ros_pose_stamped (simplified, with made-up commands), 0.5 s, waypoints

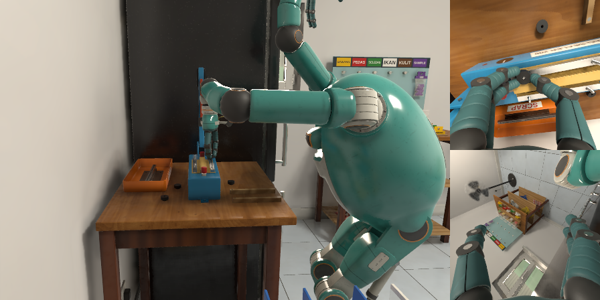R 120 -242 624, -49 -50 -71, 70 26 -66, 126, tips 0 -75 146, 12 74 147, -12 74 147. L 527 22 99, 0 1 -100, 2 100 1, 15, tips 0 16 145, 12 -16 146, -12 -15 146. Base. Camera 307 1211 381, 13 -97 -21, -99 -14 1
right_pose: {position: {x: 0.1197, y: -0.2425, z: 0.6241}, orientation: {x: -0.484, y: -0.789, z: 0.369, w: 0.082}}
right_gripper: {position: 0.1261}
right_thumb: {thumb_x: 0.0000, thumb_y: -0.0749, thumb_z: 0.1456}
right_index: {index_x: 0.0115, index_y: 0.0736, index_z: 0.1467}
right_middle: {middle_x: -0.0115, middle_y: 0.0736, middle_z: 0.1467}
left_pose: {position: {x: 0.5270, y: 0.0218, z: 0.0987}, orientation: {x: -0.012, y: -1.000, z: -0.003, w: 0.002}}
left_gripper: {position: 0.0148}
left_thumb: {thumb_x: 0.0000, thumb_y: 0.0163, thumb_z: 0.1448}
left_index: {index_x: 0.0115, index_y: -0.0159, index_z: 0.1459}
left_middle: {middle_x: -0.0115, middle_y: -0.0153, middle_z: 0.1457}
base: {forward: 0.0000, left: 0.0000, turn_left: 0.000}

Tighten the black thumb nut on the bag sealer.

right_pose: {position: {x: 0.1194, y: -0.2428, z: 0.6241}, orientation: {x: -0.484, y: -0.789, z: 0.369, w: 0.082}}
left_pose: {position: {x: 0.5285, y: 0.0197, z: 0.0987}, orientation: {x: -0.567, y: -0.824, z: -0.004, w: 0.002}}
left_gripper: {position: 0.0000}
left_thumb: {thumb_x: 0.0000, thumb_y: 0.0030, thumb_z: 0.1398}
left_index: {index_x: 0.0115, index_y: -0.0069, index_z: 0.1428}
left_middle: {middle_x: -0.0115, middle_y: -0.0063, middle_z: 0.1427}
